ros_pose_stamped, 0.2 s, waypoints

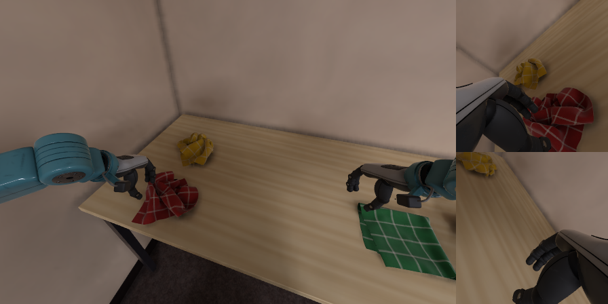R 436 -344 963, 0 0 -100, 100 8 0, 44, tips 15 18 124, 21 76 125, 4 77 126. L 476 236 952, 0 0 -100, -98 18 0, 43, tips 15 -18 124, 21 -76 125, 4 -76 125. Base. Head 0 40. Camera 165 2 1342, 77 0 -64, 0 -100 0
right_pose: {position: {x: 0.4356, y: -0.3440, z: 0.9631}, orientation: {x: 0.677, y: 0.736, z: 0.000, w: 0.001}}
right_gripper: {position: 0.0435}
right_thumb: {thumb_x: 0.0146, thumb_y: 0.0175, thumb_z: 0.1243}
right_index: {index_x: 0.0215, index_y: 0.0755, index_z: 0.1254}
right_middle: {middle_x: 0.0037, middle_y: 0.0765, middle_z: 0.1257}
left_pose: {position: {x: 0.4765, y: 0.2363, z: 0.9523}, orientation: {x: 0.640, y: -0.769, z: 0.000, w: 0.003}}
left_gripper: {position: 0.0431}
left_thumb: {thumb_x: 0.0147, thumb_y: -0.0179, thumb_z: 0.1241}
left_index: {index_x: 0.0212, index_y: -0.0757, index_z: 0.1255}
left_middle: {middle_x: 0.0038, middle_y: -0.0763, middle_z: 0.1255}
base: {forward: 0.0000, left: 0.0000, turn_left: 0.000}
head: {pan: -0.001, tilt: 0.698}

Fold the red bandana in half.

right_pose: {position: {x: 0.4355, y: -0.3456, z: 0.9625}, orientation: {x: 0.677, y: 0.736, z: 0.001, w: 0.000}}
right_gripper: {position: 0.0436}
right_thumb: {thumb_x: 0.0148, thumb_y: 0.0178, thumb_z: 0.1244}
right_index: {index_x: 0.0214, index_y: 0.0750, index_z: 0.1254}
right_middle: {middle_x: 0.0037, middle_y: 0.0766, middle_z: 0.1257}
left_pose: {position: {x: 0.4764, y: 0.2347, z: 0.9528}, orientation: {x: 0.640, y: -0.769, z: -0.001, w: 0.002}}
left_gripper: {position: 0.0432}
left_thumb: {thumb_x: 0.0149, thumb_y: -0.0184, thumb_z: 0.1241}
left_index: {index_x: 0.0212, index_y: -0.0755, index_z: 0.1255}
left_middle: {middle_x: 0.0038, middle_y: -0.0759, middle_z: 0.1254}
base: {forward: -0.0018, left: 0.0159, turn_left: 0.016}
